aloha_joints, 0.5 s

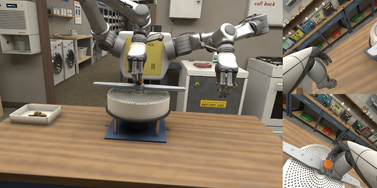R joints 130 41 -108 105 -90 64 -82, 553 4 1038, -1 0 -100, 99 -14 -1, 25, tips 15 27 134, 26 69 135, 7 68 135, -11 46 60. L joints 100 92 -99 134 65 -58 72, 580 326 1015, 0 0 -100, -100 0 0, 58, tips 13 -14 134, 25 -88 136, 7 -88 136, -11 -43 71. Torso joints 631. Base. Camera 1382 57 1245, -95 -5 -31, -6 100 4
[1.753, 1.610, -1.730, 2.332, 1.143, -1.009, 1.260, 0.56, 0.013, -0.014, 0.134, 0.025, -0.088, 0.136, 0.007, -0.088, 0.136, -0.011, -0.043, 0.071, 2.263, 0.709, -1.887, 1.834, -1.579, 1.112, -1.436, 0.24, 0.015, 0.027, 0.134, 0.026, 0.069, 0.135, 0.007, 0.068, 0.135, -0.011, 0.046, 0.060, 0.631, 0.000, 0.000, 0.000]

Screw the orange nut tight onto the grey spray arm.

[1.752, 1.608, -1.730, 2.330, 1.141, -1.007, 1.261, 0.55, 0.012, -0.014, 0.134, 0.025, -0.087, 0.136, 0.007, -0.088, 0.136, -0.011, -0.044, 0.071, 2.282, 0.426, -2.014, 1.458, -1.140, 1.582, -0.766, 0.09, 0.014, 0.048, 0.128, 0.024, 0.059, 0.132, 0.007, 0.058, 0.131, -0.011, 0.046, 0.061, 0.631, 0.000, 0.000, 0.000]
